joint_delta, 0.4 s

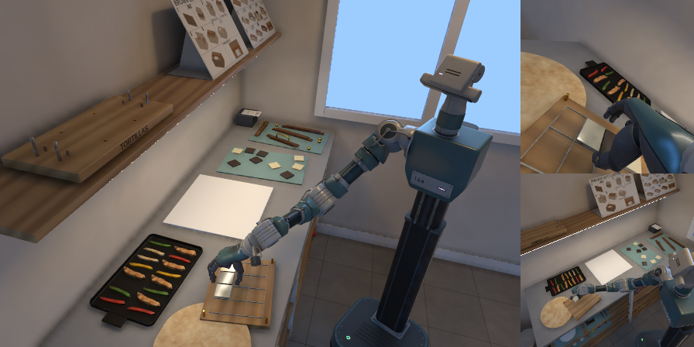R joints 40 22 -15 65 -7 -74 61, 700 -354 65, 14 -2 -99, 59 -80 10, 62, tips 15 8 124, 24 85 125, 7 86 126, -10 40 66, -22 39 59. Torso joints 795. Base. Camera 1265 269 1009, -64 -56 -53, -67 74 3

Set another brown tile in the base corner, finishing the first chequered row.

R380566568708531380495500t500500500i500500500m500501500r500500500l500500500 B500500500
